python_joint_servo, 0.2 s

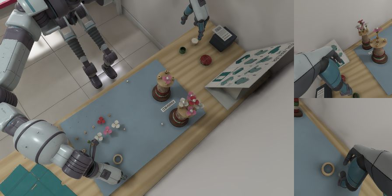R joints 127 48 -92 70 91 -52 0, 969 -341 35, -1 0 -100, 93 38 -1, 13, tips 24 35 133, 26 82 135, 9 54 93. L joints 151 72 -86 115 84 -85 43, 679 360 293, 0 0 -100, -100 0 0, 68, tips 22 2 154, 21 -118 155, 9 -54 92. Torso joints 279. Base. Camera 1005 -210 949, -25 24 -94, 62 79 4
right.servo_j([2.219, 0.829, -1.614, 1.223, 1.587, -0.904, 0.007])
right.gripper.move(0.013)
right.move_thumb(0.024, 0.035, 0.133)
right.move_index(0.026, 0.082, 0.135)
right.move_middle(0.009, 0.054, 0.093)
left.servo_j([2.636, 1.262, -1.499, 2.011, 1.459, -1.482, 0.754])
left.gripper.move(0.068)
left.move_thumb(0.022, 0.002, 0.154)
left.move_index(0.021, -0.118, 0.155)
left.move_middle(0.009, -0.054, 0.092)
torso.move(0.279)
base.move(0.000, 0.000, 0.000)

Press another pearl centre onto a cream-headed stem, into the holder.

right.servo_j([2.225, 0.832, -1.640, 1.223, 1.594, -0.881, 0.003])
right.move_thumb(0.024, 0.034, 0.133)
right.move_index(0.026, 0.081, 0.135)
left.servo_j([2.640, 1.261, -1.496, 2.009, 1.462, -1.486, 0.752])
left.move_middle(0.009, -0.054, 0.093)
torso.move(0.276)
